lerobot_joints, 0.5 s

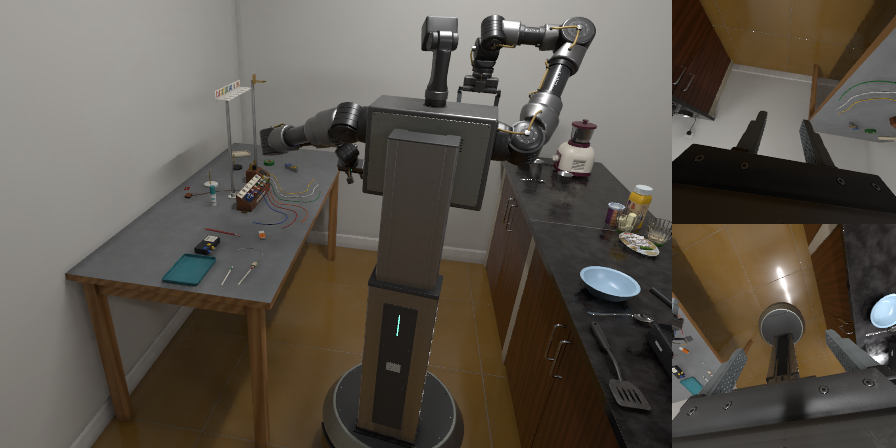R joints 136 20 -87 118 -84 47 -168, 370 -114 1317, 0 0 -100, 0 -100 0, 110. L joints 40 62 -56 134 -58 -62 129, 483 332 978, 72 0 -70, 0 100 0, 46. Torso joints 825. Base. Camera -1324 -127 1689, 85 25 -45, 30 -95 4
{"right_j1.pos": 135.8, "right_j2.pos": 19.7, "right_j3.pos": -87.2, "right_j4.pos": 118.1, "right_j5.pos": -83.7, "right_j6.pos": 46.5, "right_j7.pos": -167.8, "right_grip.pos": 100, "left_j1.pos": 39.7, "left_j2.pos": 62.3, "left_j3.pos": -56.3, "left_j4.pos": 134.3, "left_j5.pos": -58.2, "left_j6.pos": -62.0, "left_j7.pos": 128.7, "left_grip.pos": 42, "t1.pos": 824.7, "forward.pos": 0.0, "left.pos": 0.0, "turn_left.pos": 0.0}

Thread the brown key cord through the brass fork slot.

{"right_j1.pos": 135.8, "right_j2.pos": 19.4, "right_j3.pos": -87.4, "right_j4.pos": 117.8, "right_j5.pos": -83.7, "right_j6.pos": 46.4, "right_j7.pos": -167.9, "right_grip.pos": 100, "left_j1.pos": 39.1, "left_j2.pos": 62.6, "left_j3.pos": -55.9, "left_j4.pos": 134.0, "left_j5.pos": -57.0, "left_j6.pos": -61.7, "left_j7.pos": 127.5, "left_grip.pos": 42, "t1.pos": 824.7, "forward.pos": 164.7, "left.pos": 25.4, "turn_left.pos": 18.2}
